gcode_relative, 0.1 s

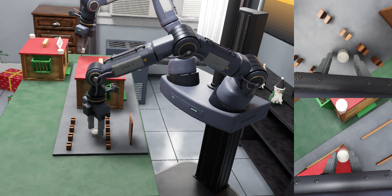R 446 -464 201, 11 -18 -98, -84 -55 0, 28. L 603 -33 38, 0 0 -100, -10 100 0, 52. Base. Camera 1052 793 660, -57 -69 -45, -80 60 8

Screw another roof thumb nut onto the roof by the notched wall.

T1 G91 G1 X0.0 Y0.0 Z0.0 A0.0 B0.0 C0.0 S0.2
T2 G91 G1 X0.1 Y-0.1 Z-3.0 A0.0 B-0.1 C0.2 S12.0
